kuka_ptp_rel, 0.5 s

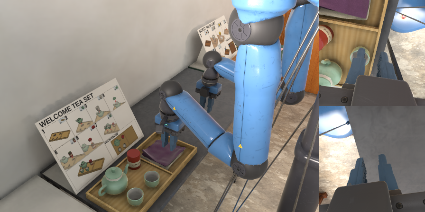R joints -15 -14 126 0 -111 -75, 331 -147 172, 2 1 -100, 100 0 2, 24. L joints -14 -14 126 1 -111 -75, 330 151 171, 1 -1 -100, -100 -1 -1, 24. Torso joints 806. Base. Camera -105 859 863, 47 -70 -54, -83 -56 1

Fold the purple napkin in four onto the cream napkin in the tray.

R: PTP_REL {A1 0.17, A2 0.09, A3 -0.07, A4 0.09, A5 -0.27, A6 -0.15}
L: PTP_REL {A1 -0.17, A2 0.04, A3 0.08, A4 -0.28, A5 -0.21, A6 -0.02}
